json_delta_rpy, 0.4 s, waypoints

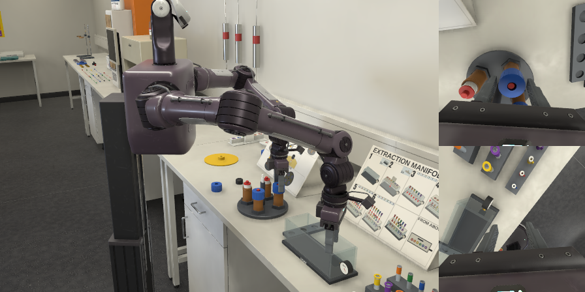R 556 -305 171, 0 0 -100, -37 -93 0, 53. L 436 218 108, 0 0 -100, 21 -98 0, 57. Base. Camera 355 -1365 810, -9 94 -32, 100 9 -2

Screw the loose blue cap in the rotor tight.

{"right": {"position": {"x": -0.2, "y": -0.2, "z": -0.7}, "rotation": {"roll": -0.1, "pitch": 0.0, "yaw": 0.0}}, "left": {"position": {"x": 0.0, "y": -0.2, "z": -0.9}, "rotation": {"roll": 0.1, "pitch": 0.1, "yaw": 51.6}}, "base": {"forward": -0.2, "left": 0.1, "turn_left": 0.0}}
